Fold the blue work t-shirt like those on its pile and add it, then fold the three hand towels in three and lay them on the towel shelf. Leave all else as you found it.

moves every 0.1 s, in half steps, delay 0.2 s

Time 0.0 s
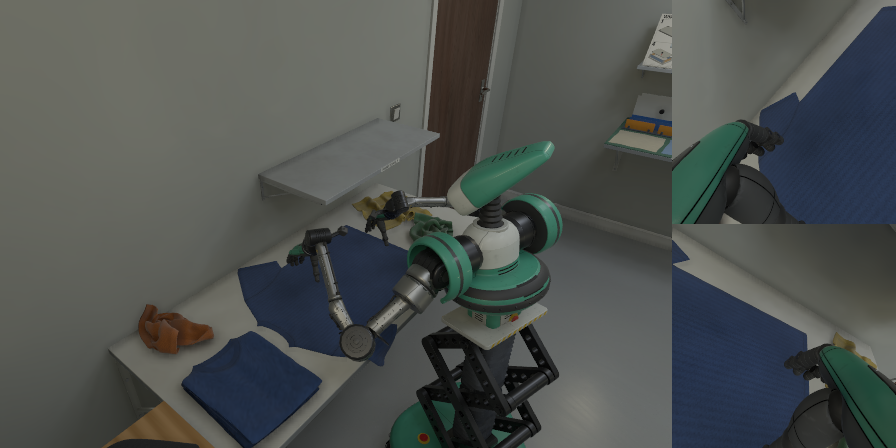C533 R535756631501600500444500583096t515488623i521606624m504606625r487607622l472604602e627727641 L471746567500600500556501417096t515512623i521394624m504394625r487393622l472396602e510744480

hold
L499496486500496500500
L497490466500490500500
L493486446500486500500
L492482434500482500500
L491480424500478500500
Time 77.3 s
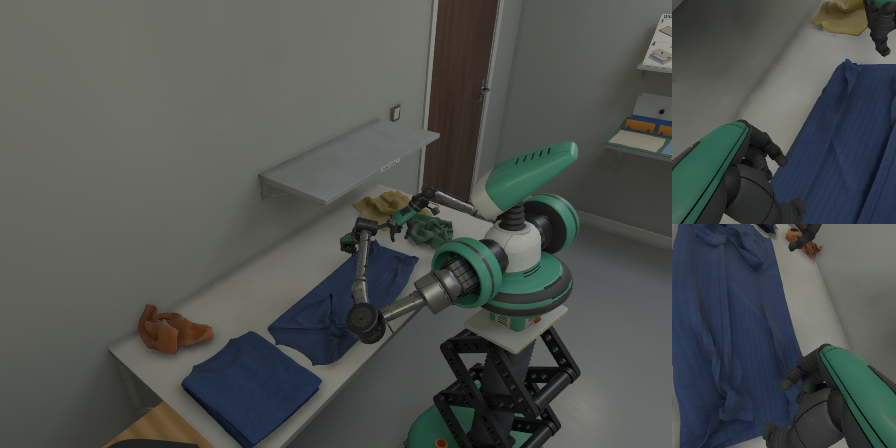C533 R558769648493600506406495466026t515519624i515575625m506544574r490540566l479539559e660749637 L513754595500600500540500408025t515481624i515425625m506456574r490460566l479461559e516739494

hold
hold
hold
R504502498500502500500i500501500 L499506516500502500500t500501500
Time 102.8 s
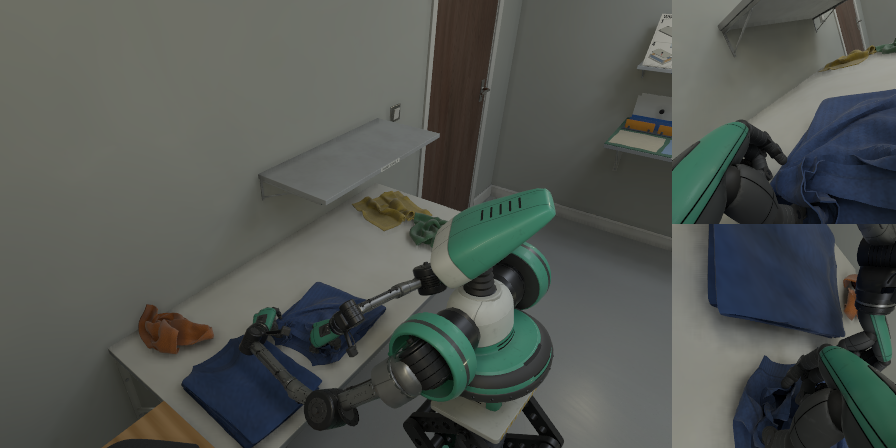C533 R486785514510591539402515490030t515516624i515578625m506544574r490540566l479540559e571745551 L447785542527585546509545411030t515484625i515423626m506456574r490460566l478461559e490756438

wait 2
R500484500498502502500l500499500 L498482502496498500500
R500466502494504505500 L498466504490498499500
R502452504490506505500 L499452508484496499500
R507450507488508505500 L501450510482496498500
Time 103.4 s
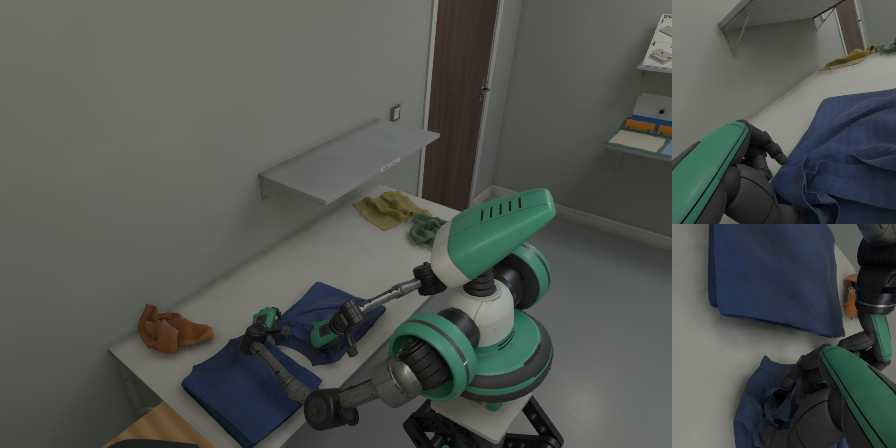C533 R486783514509592538401514491030t515516624i515578625m506544574r490540566l479539560e571745552 L446783542527585544510543410030t515484625i515423626m506456574r490460566l478461559e489754438

R507454509489508507500 L501454514482494500500
R509464513489510507500 L506462518480490500500
R518472522486512505500 L514470527480486504500
R527476534486514503500 L523474536480482506500
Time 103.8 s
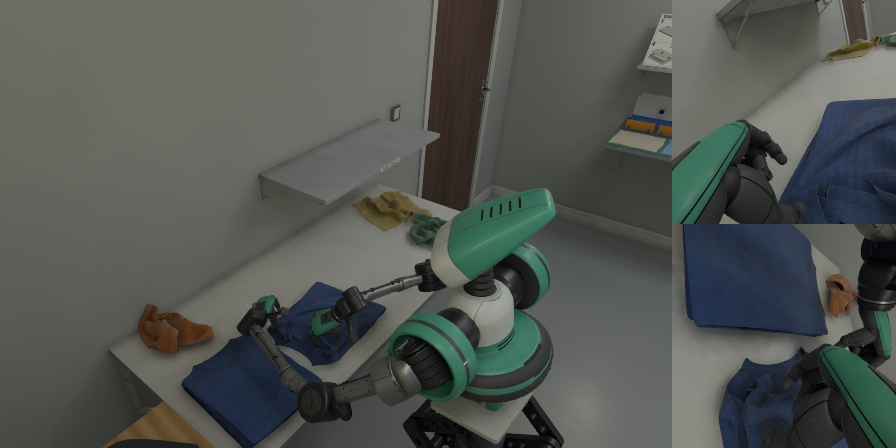C533 R487774515507595531401509495030t515516624i515578625m506544574r490540566l479539560e572744554 L446775544526590535513533407030t515484625i515423626m506456574r490460566l478461559e486750439

R538480549486514503500e544506540 L534478547483480508500
R547482560484514503500e556508545 L543480558483478508500
R554486569484516503500e570510546 L552484568481478508500
R557488573484516503500e578510543 L557484573481478508500
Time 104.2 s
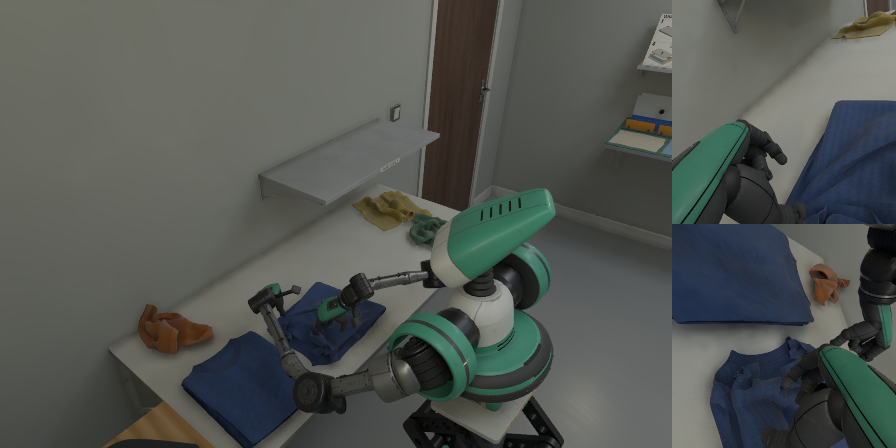C533 R492769521506597521400506503030t515516624i515578625m506544574r490540566l479539560e579745560 L450769551520595525524520405030t515484625i515423626m506456574r490460566l478461559e484746443

R559492573484516503500 L557490573481476508500
R558496569486516503500 L552496570483476508500
R554502567490518505500 L550500566487476507500
R552508564494518505500 L548506562489476507500
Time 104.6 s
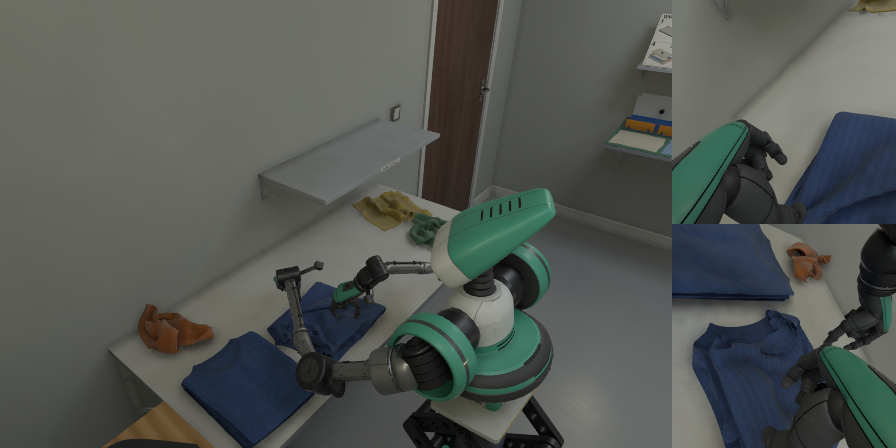C533 R504767535505599509401504514030t515516624i515578625m506544574r490540566l479539560e595748569 L461767565512598514538509408030t515484625i515423626m506456574r490460566l478461559e485742456

R550512562498518502500 L547512560490476505500e532480567
R549516560498516502500 L546516560492478505500
R547522558498516502500 L543520556494478505500
R545524554498514502500 L543522552494480505500
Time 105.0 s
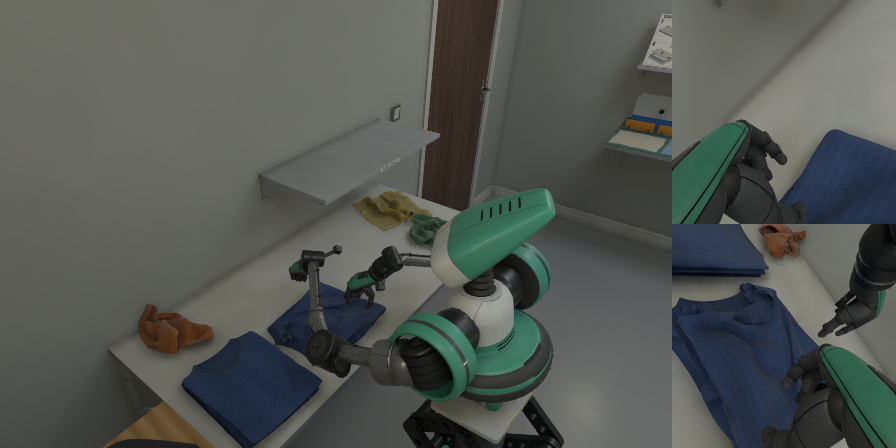C533 R515768549502600503404501526030t515516624i515578625m506544574r490540566l479539560e611749573 L471768578506600507553503416030t515484625i515423626m506456574r490460566l478461559e491738471

R540522549498514502500 L538524549494482505500e545474558
R538522543498512502500 L534522545494484505500e543464554
R531522537498510500500 L529520538494486505500e542464548
R525518532498508500500 L523516530496490502500e542468540
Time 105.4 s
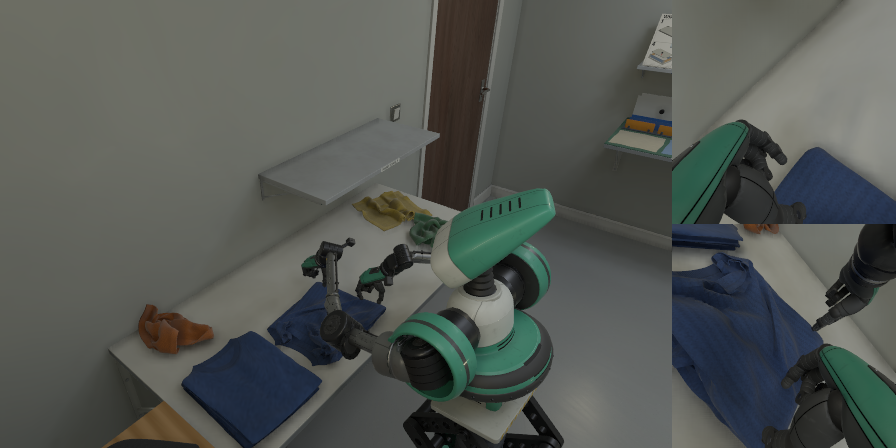C533 R524773560501600501407500536030t515516624i515578625m506544574r490540566l479539560e626748575 L480773589502600503565501424030t515484625i515423626m506456574r490460566l478461559e501734484

R516510519 L514510517498494502500e526480524
Le509492507
hold
hold
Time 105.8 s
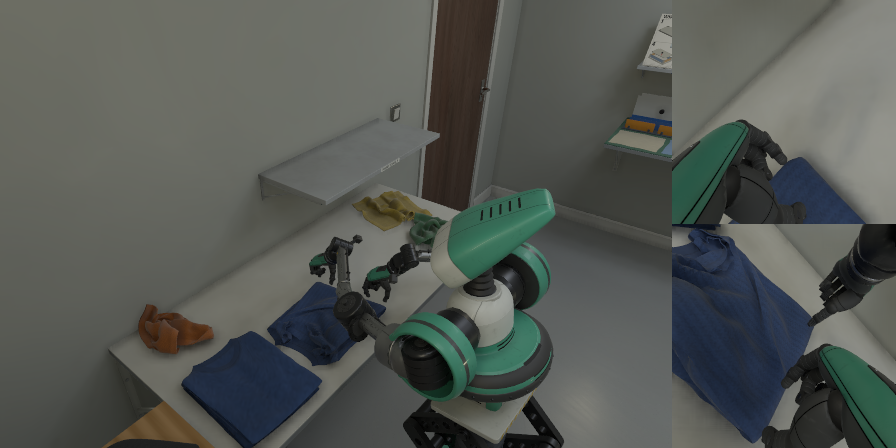C533 R530777567500600500409500542030t515516624i515578625m506544574r490540566l479539560e634746575 L485777595500600499571500430030t515484625i515423626m506456574r490460566l478461559e509727492

hold
hold
R500506502500502500500t500505500i500496500 L500504500500502500500t500499500i500502500
R500512502 L498512500500504500500t500493499i500506499r500500499
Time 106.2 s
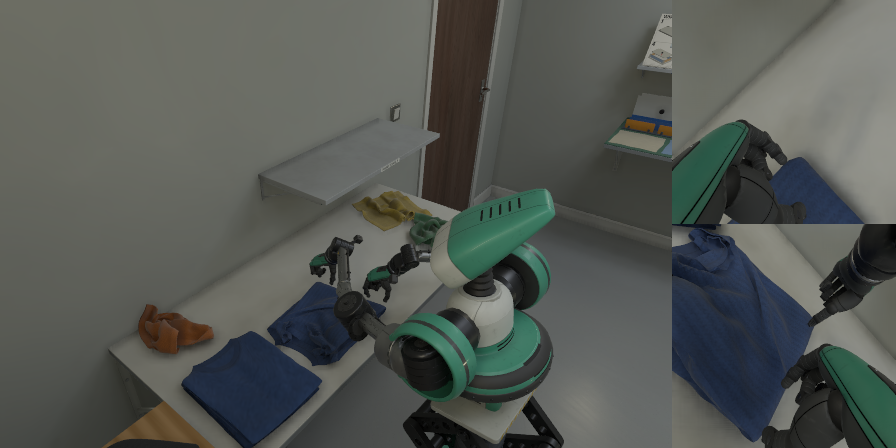C533 R529777566500600500409500542030t515516624i515578625m506544574r490540566l479539560e634746575 L484777595500600500571500430030t515484625i515423626m506456574r490460566l478461559e509727492

R500518500500504502500t500501500i500499500 L496518500500504500500t500497500i500502500r501500500
R500520500502504502500t500505500i500495500m500500499 L496520500500504500500t500496500i500504500r500500499e498498498
R500524502502504500500t500501500i500498500m501500500 L496522500500506500500t501489498i501511498m500500498r500500498l501500498e498496498
R500524502500504500500t500505499i500494499m500500499 L496524500502508500500t500496499i500504499m499500500r499500500l501500500e498500498
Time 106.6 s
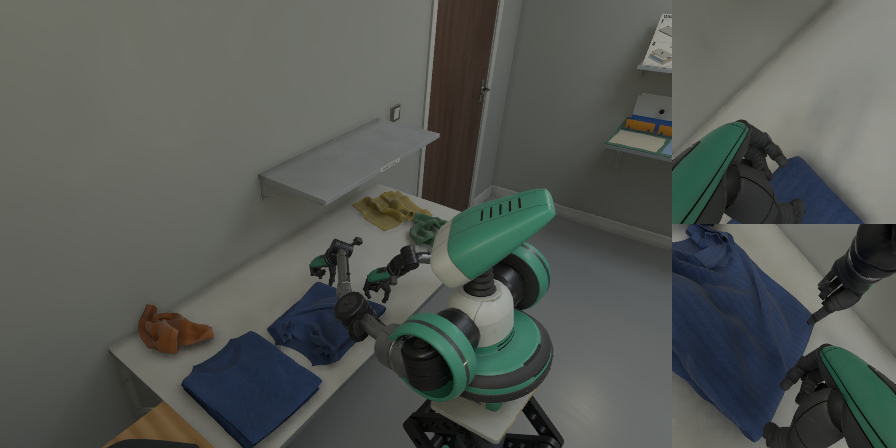C533 R529779567500600500410500543025t515519624i515575625m506544574r490540566l479539560e634747574 L484779595500600500569500428023t515480624i515427625m506456574r490460566l478461559e509728492

R500524502500506502500t500499500i499500500m500500501 L498526500500508500500t500502500i500497500m500500501r500500501e502502498
R500526502500506502500i500501500 L496526498500506500500l500500501
R500524502 L498522500500506500500
R498522502500504500500 L496522500500506500500
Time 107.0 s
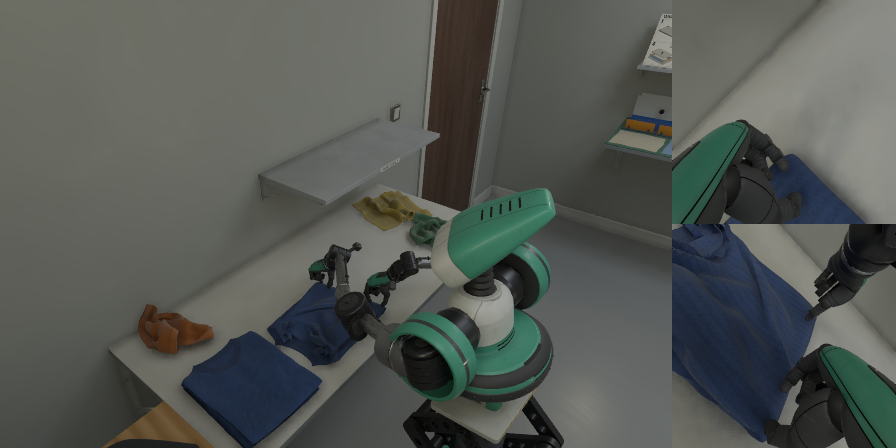C533 R529785567499600501412499547021t515522624i515572625m506543574r490540566l479539560e635749573 L483785595500600500565500424019t515477624i516429625m506456574r490460566l479461559e509728492

R500520500502504500500 L498518500e502498502
R500516500 L498516500500504500500i499500501e500496502
R500510500500502500500e502498502 Li499499501e500498500
L498510500
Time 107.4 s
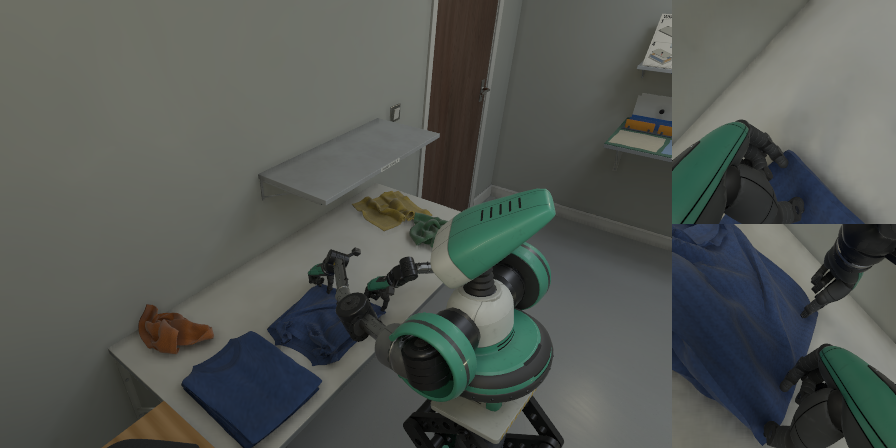C533 R529789568499600501413498549022t515521624i515573625m506544575r490540566l479539560e635750572 L483788596500600500563500422022t515479624i515428625m506456574r490460566l479461559e510729493

Ri499500501 Li500497501
Rt501503500i500498500m500500499
Rt501509499i501493499m500500497r500501498l500501498 Lt499497500i500501500
R500506504t501518496i502484496r500500497l501500497 L500510498t500495500i500505500
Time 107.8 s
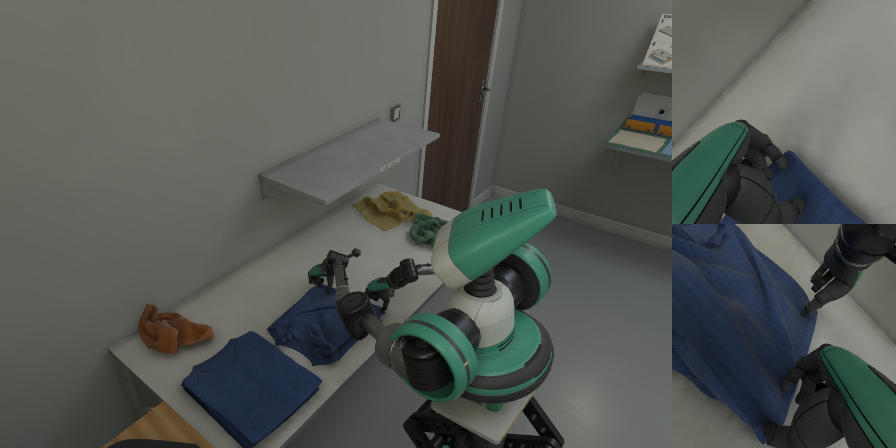C533 R529789567498600501413498550022t515521624i515572625m506544575r490540566l479539560e635750572 L483788596499600500562501421022t515480624i515429625m507456574r490460566l479461559e510728493

R498506504t502525493i503476493m500500497r500500497l501500497 L500510496
Rt502521493i503479493m500500497r500500497l501500497 L502510496t500495500i500504500
R498502500i502484495m500500497r500500497 L501510494t500495500i501505500e494496497
R498502500t501512496i502485495m500500497r500500497l500500498 Lt500494500
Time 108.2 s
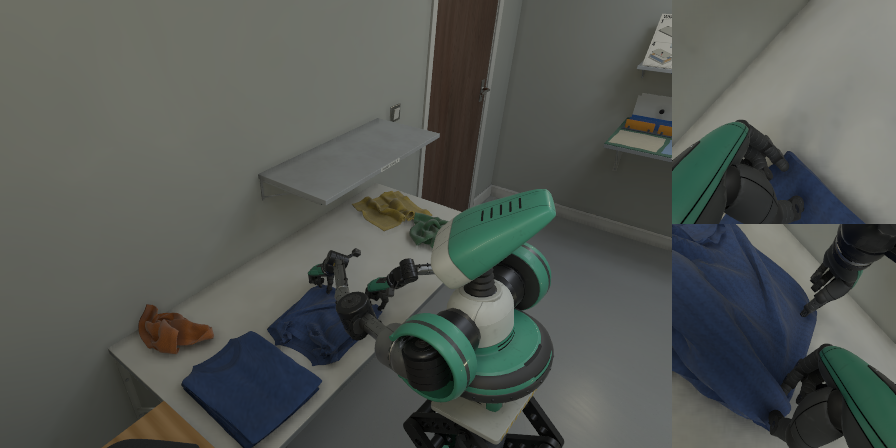C533 R529789568498600501413498550001t516536621i517561623m506544572r490540563l479539557e635750572 L483789596499600500562501421018t515478624i515432625m507456574r490460566l479461559e509728492

R498502500t501512496m500500497r500500497l500500498 L501510494t500494500i501505500
R496502500t501514495i502484494m500500497l500501498 Lt500493500i500505500
Rt501515494i501483493m500500497r500501498l500501498 Lt500493499i500505500
R496504502t501516494i501482493m500500497r500501498l500501498 L500510496t500493499i501506500
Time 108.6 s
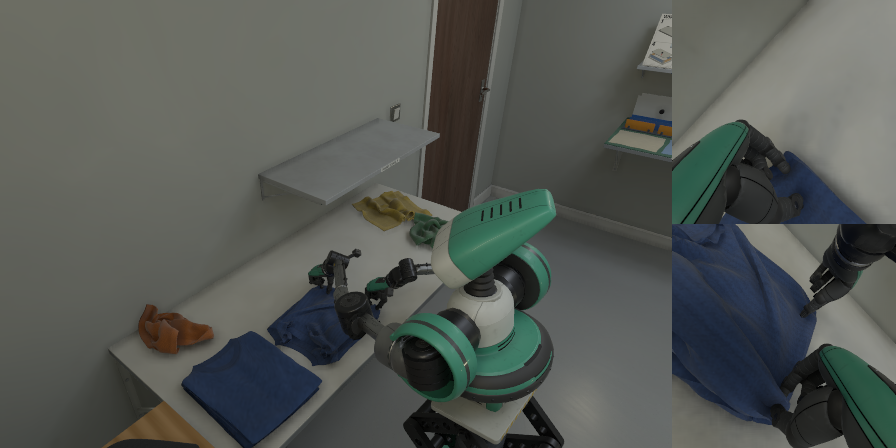C533 R528789568498600501413498550000t517539621i518558623m506544568r490540560l479539554e634750572 L483789595499600500562501421014t515475625i516436625m507456574r490460566l479461559e508727492

L501510494t500497499i501506500
R498504504500500500500t502517494m500501498r500501499l500501499 Li501507499
R498504504t502518493i504481492 L500510496i501508499
R496504504m500501499r499501499l500501499 L502510496t500492498i501508497m500500499
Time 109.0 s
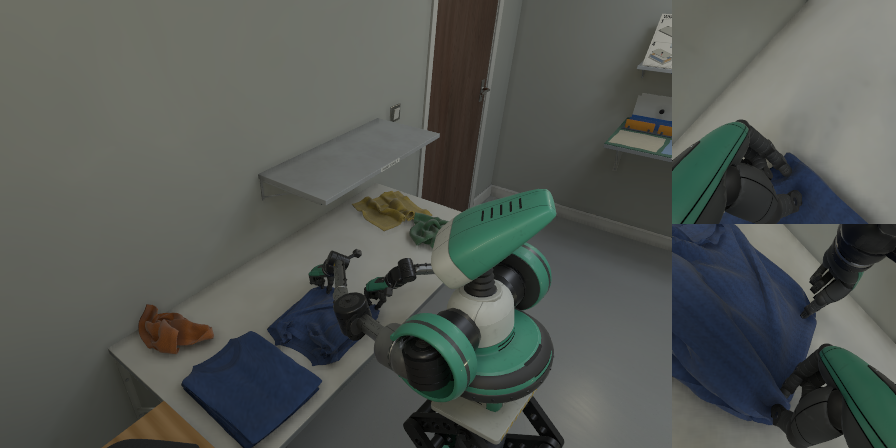C533 R528789568498600501413498550000t516539622i516557623m506544564r490541557l479541552e634750572 L483789595499600500562501421009t515472625i516439626m507456574r490460566l479461559e507728491

Rr499501499 Lt501483495i503516493m500500497r500500497l500499498
R498504500r499501499 Lt502474491i504523489l501500497
Ri493486493r500502499 Lt502475491i504520490m500500497r500500497l501500497
Ri492487494 L500506498m500500497r500500497l501499498
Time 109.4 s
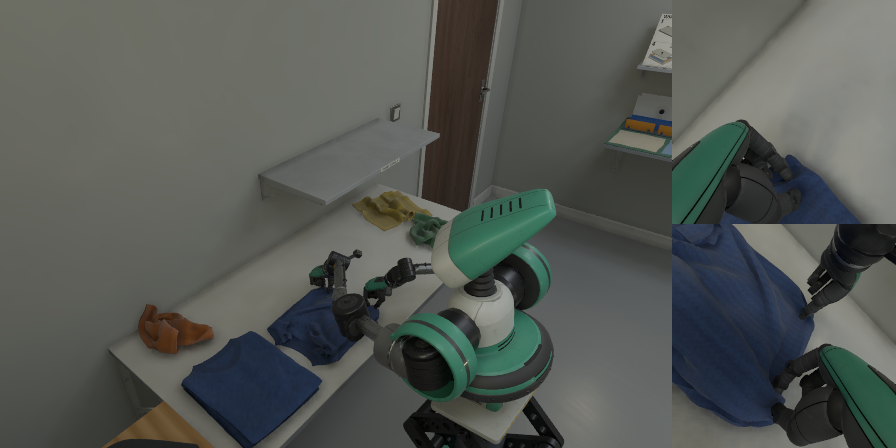C533 R527789569498600501413498550000t516542622i527554623m506545563r490542556l478542551e633750572 L484789594499600500562500421001t516468624i517448624m507456573r490460565l479461559e506728491

Lm500500497r500500497l501500498
Rt506516494i498482492 Lt502477491i504519491m500500497r500500497l500500498
Lt502477491m500500497r500500497l500500498
Lt502476491i504520490m500500497l500500498
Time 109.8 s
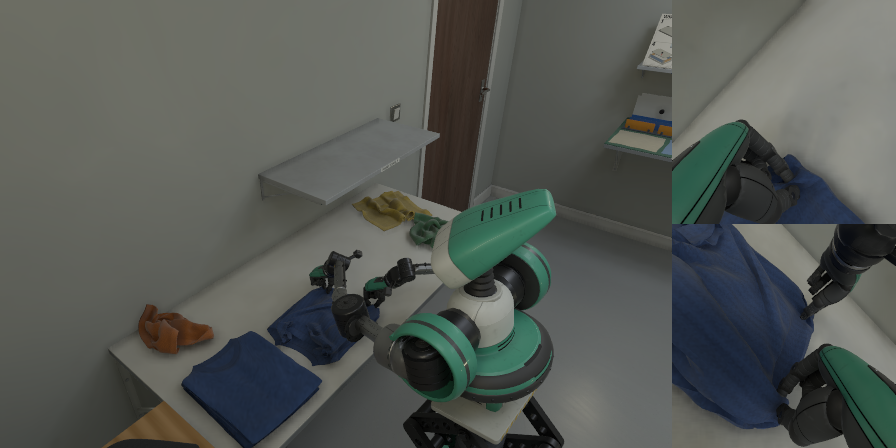C533 R527789569498600501413498550000t509543621i518555623m506545563r490543556l478542551e633750572 L484789594500600500562500421000t516466624i517449624m507456569r490460561l479460556e506728490

Rt508517493i502480491 Li504520490m500500497r500499497l500499498
Li504521490m500500497l500499498
Rt508518493
Lt502475490m500499498r499499499l500499499
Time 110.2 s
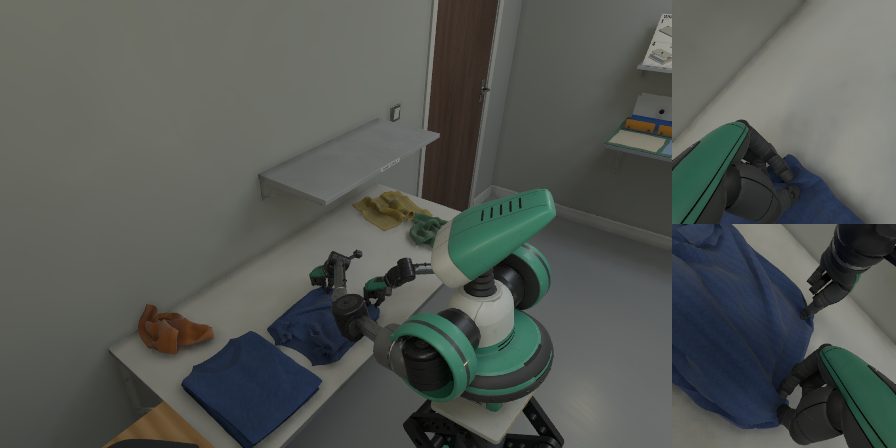C533 R527789569498600501413498550000t508543621i517555624m506545563r490543556l478542551e633750572 L484789594500600500562500421000t516466624i517449624m507456565r490459558l479460553e506728490

Lt502474490i504522489
Lr499499499
Ri504479490 Lr500498499
hold
Li504522489
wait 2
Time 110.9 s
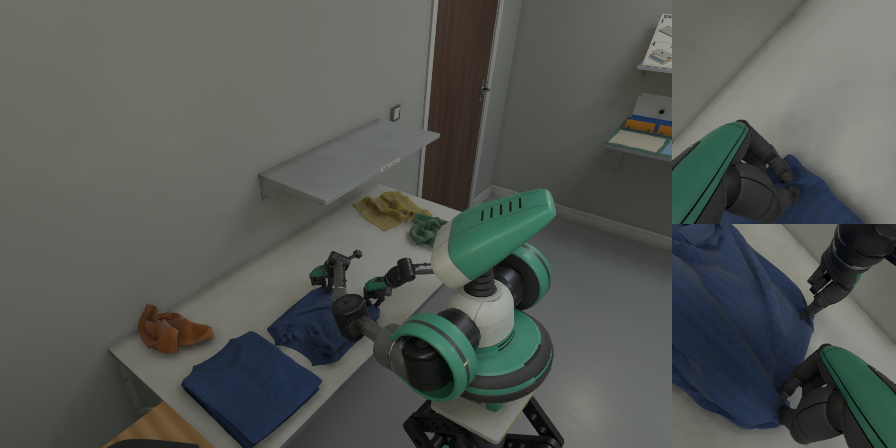C533 R527789569498600501413498550000t508543622i517555624m506545563r490543556l478542551e633750572 L484789594500600500562500421000t516466624i517450624m507455563r490457556l478459551e506728490

Lt502473489i504522489
hold
Lt502472489
Li504522488
Li504523488
hold
R500502498 L498504496500500498500
R495492492502500498500 L493496493502500498500
R491482487 L491486487
R486470481504500496500t509519492 L488474481504500498500
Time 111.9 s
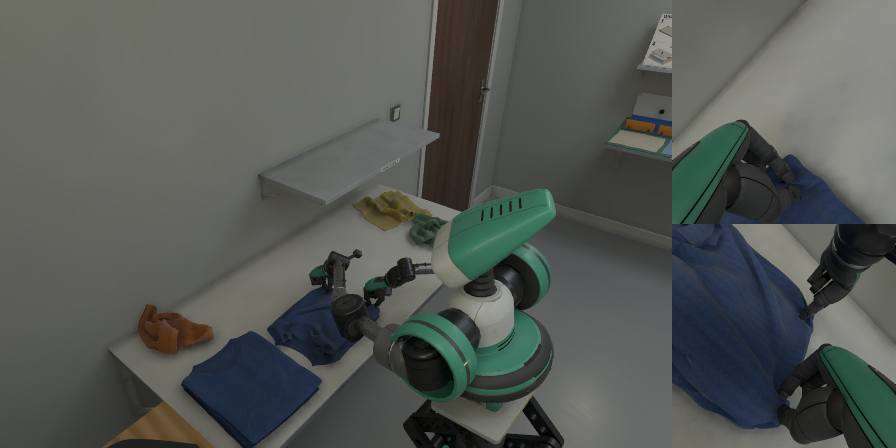C533 R527789568499600502413498550000t508543622i517555624m506545563r490543556l478542551e633750572 L484788594501600501562500421000t516467625i517451625m507455563r490457556l478459551e504728489

R484462477504500496500 L486462477506500497500
R482456476506500495500 L484456473508500495500
R482454474505500493500 L484454473506500495500
R481452472505500493500 L481454472506500495500
